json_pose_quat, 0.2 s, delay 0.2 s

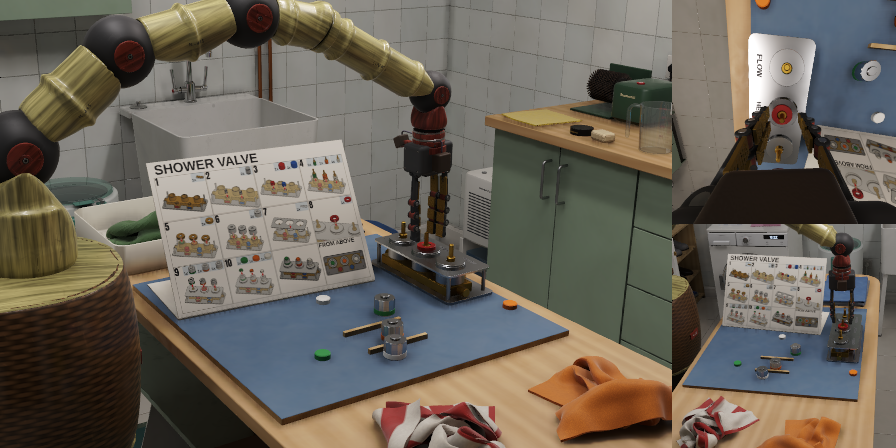R 818 50 126, 1 0 -100, -97 -24 -1, 46. Base. Camera -146 -1507 755, 42 85 -32, 90 -44 1
{"arm": {"position": [0.818, 0.050, 0.126], "rotation": [0.002, -0.788, 0.616, -0.004], "gripper": 0.046}, "base": [0.000, 0.000, 0.000]}

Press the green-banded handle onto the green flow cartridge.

{"arm": {"position": [0.748, 0.002, 0.164], "rotation": [0.001, -0.790, 0.613, -0.004], "gripper": 0.056}}
